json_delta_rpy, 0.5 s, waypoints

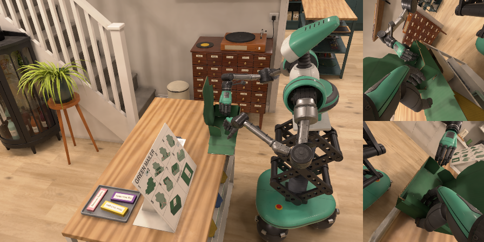R 457 -67 845, 0 -8 -100, -6 99 -8, 42, tips 15 18 125, 21 75 125, 4 76 125, -13 72 121, -28 72 109. L 415 195 864, 41 -6 -91, -6 99 -9, 50, tips 15 -14 124, 22 -79 125, 4 -79 125, -12 -80 122, -27 -82 109. Base. Camera 248 1603 1884, 25 -80 -55, -96 -26 -6

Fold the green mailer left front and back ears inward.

{"right": {"position": {"x": -0.3, "y": -0.8, "z": -3.3}, "rotation": {"roll": -0.1, "pitch": 0.2, "yaw": 0.0}, "grip": 0.28, "thumb": {"thumb_x": 0.0, "thumb_y": 6.5, "thumb_z": -1.0}, "index": {"index_x": -0.4, "index_y": -1.7, "index_z": -0.2}, "middle": {"middle_x": 0.2, "middle_y": -2.6, "middle_z": 0.3}, "ring": {"ring_x": 0.0, "ring_y": -0.5, "ring_z": 0.0}, "little": {"little_x": 0.1, "little_y": 0.4, "little_z": 0.0}}, "left": {"position": {"x": -4.7, "y": -54.6, "z": 1.1}, "rotation": {"roll": 4.4, "pitch": 16.1, "yaw": -2.8}, "grip": 0.53, "thumb": {"thumb_x": 0.2, "thumb_y": -0.3, "thumb_z": 0.0}, "index": {"index_x": -0.7, "index_y": 0.0, "index_z": 0.0}, "middle": {"middle_x": -0.1, "middle_y": -1.1, "middle_z": -0.3}, "ring": {"ring_x": -0.1, "ring_y": -0.5, "ring_z": 0.0}, "little": {"little_x": 0.3, "little_y": 0.7, "little_z": 0.2}}}
